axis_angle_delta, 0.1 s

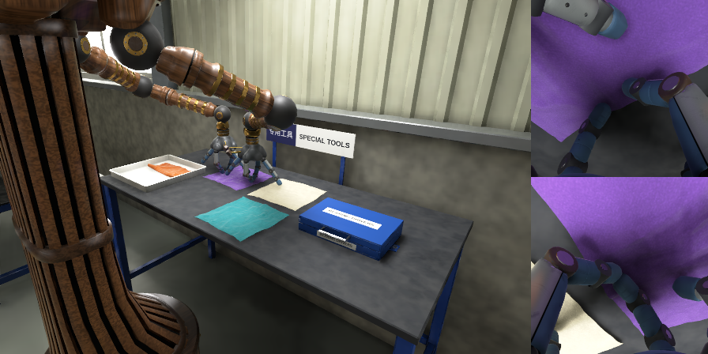R 666 -75 16, 0 0 -100, 96 28 0, 0, tips 0 -10 170, 139 0 163, 0 3 166, -139 0 164. L 668 128 19, 0 0 -100, -98 -18 0, 27, tips 0 18 179, 146 0 157, 0 -29 179, -146 0 157. Base. Camera -353 -1090 579, 69 63 -36, 68 -74 1

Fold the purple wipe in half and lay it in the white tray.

right position: 0.0 0.0 0.0; rotation: -0.07 -0.13 0.99 0.1; gripper: 2.3; thumb: 0.0 -1.1 0.9; index: 0.7 0.0 -0.6; middle: 0.0 1.6 1.3; ring: -0.7 0.0 -0.6
left position: -0.1 0.0 -0.2; rotation: -0.11 0.99 -0.01 0.4; gripper: 2.2; thumb: 0.0 -0.4 0.0; index: 0.0 0.0 0.0; middle: 0.0 0.1 -0.1; ring: 0.0 0.0 0.0
base: 0.0 0.0 0.0
